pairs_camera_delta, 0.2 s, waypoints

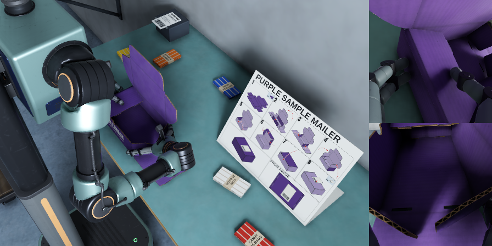R -122 59 1420, -50 -18 85, 81 -45 38, 126, tips 0 -92 134, 12 85 140, -12 81 143. L -241 -95 1495, 72 58 39, 13 45 -89, 59, tips 0 38 145, 12 -39 146, -12 -37 146. Base. Camera 1150, 0 -64 -77

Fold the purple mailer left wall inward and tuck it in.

R: position x=-1 y=+0 z=+1 rotation rx=-0.1 ry=+0.0 rz=-0.1 thumb thumb_x=+0 thumb_y=+6 thumb_z=+4 index index_x=+0 index_y=-5 index_z=+3 middle middle_x=+0 middle_y=-5 middle_z=+3 | L: position x=+0 y=+0 z=+1 rotation rx=+0.0 ry=+0.0 rz=+0.1 grip=+1 thumb thumb_x=+0 thumb_y=+1 thumb_z=+1 index index_x=+0 index_y=+2 index_z=+1 middle middle_x=+0 middle_y=+0 middle_z=+1 | base forward=+0 left=+0 turn_left=+0.0
